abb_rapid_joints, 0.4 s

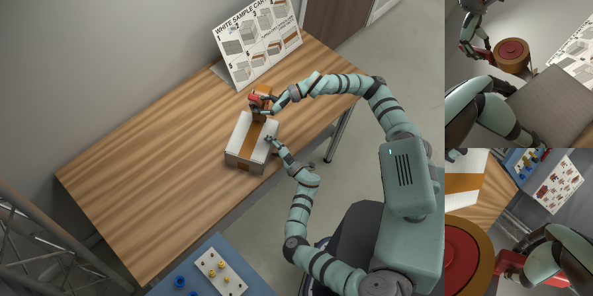R joints 49 71 -10 115 88 -53 -61, 607 -250 294, 97 -5 -25, 1 99 -15, 17, tips 10 22 104, 19 49 104, 1 55 105. L joints 72 -1 -82 71 -26 -80 129, 535 -233 66, 81 -38 -45, -41 19 -89, 78, tips 13 6 105, 18 -84 105, 4 -85 105. Torso joints 164. Base. Camera 387 535 1419, 21 -45 -87, -93 -36 -4
T_ROB_R: MoveAbsJ [48.9,71.2,-10.1,114.9,87.8,-52.7,-61.5], vmax, fine, tool0;
T_ROB_R: g_MoveTo 17.2;
T_ROB_R: Set_thumb [10.2,22.0,104.0];
T_ROB_R: Set_index [19.0,48.7,104.5];
T_ROB_R: Set_middle [1.4,54.8,104.9];
T_ROB_L: MoveAbsJ [72.4,-1.4,-82.2,71.1,-26.0,-79.9,128.9], vmax, fine, tool0;
T_ROB_L: g_MoveTo 78.1;
T_ROB_L: Set_thumb [12.8,6.1,104.6];
T_ROB_L: Set_index [17.8,-84.5,105.4];
T_ROB_L: Set_middle [3.6,-84.7,105.3];
Set_torso [164.1];
Set_base [0.0,0.0,0.0];

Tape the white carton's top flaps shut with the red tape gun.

T_ROB_R: MoveAbsJ [54.7,68.2,-16.6,116.8,81.0,-57.4,-55.2], vmax, fine, tool0;
T_ROB_R: g_MoveTo 2.3;
T_ROB_R: Set_thumb [26.9,58.2,85.8];
T_ROB_R: Set_index [16.6,31.9,96.5];
T_ROB_R: Set_middle [3.1,39.8,97.6];
T_ROB_L: MoveAbsJ [72.4,-1.5,-82.2,70.6,-25.5,-79.4,128.8], vmax, fine, tool0;
T_ROB_L: g_MoveTo 63.0;
T_ROB_L: Set_thumb [12.8,6.0,104.0];
T_ROB_L: Set_index [17.0,-73.6,107.4];
T_ROB_L: Set_middle [3.8,-74.7,106.0];
Set_base [-0.2,-0.1,0.0];
